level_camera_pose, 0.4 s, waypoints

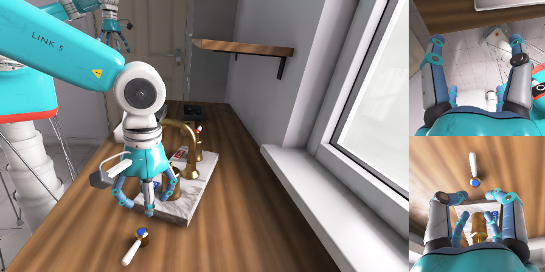R -87 284 288, 0 100 0, -37 1 93, 46, tips 0 -30 123, 30 0 123, 0 30 123, -30 0 123. L -425 81 1017, 0 100 0, 67 0 -74, 126, tips 0 73 123, 73 0 123, 0 -73 123, -73 0 123. Base. Camera 379, 4 44 90, 100 -9 0
R478571322500600500463501593046t500500500i500500500m500500500r500500500 L394520504500600500567500426126t500500500i500500500m500500500r500500500 B500500500

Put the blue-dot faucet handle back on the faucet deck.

R477579317501600499450501586048i501500500m500501500r499500500
